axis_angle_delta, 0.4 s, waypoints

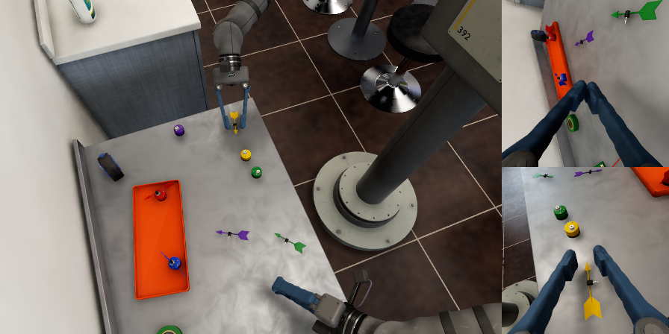R 615 -230 42, 29 76 -58, 93 -36 0, 26. L 723 232 97, 42 -73 -55, -27 47 -84, 0. Camera 828 273 884, -21 -38 -90, -89 45 1

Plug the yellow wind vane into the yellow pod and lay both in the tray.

right position: -0.2 -0.2 -2.2; rotation: -0.59 0.74 0.31 0.1
left position: -1.1 -2.1 2.2; rotation: -0.67 0.69 -0.26 13.8; gripper: 2.2
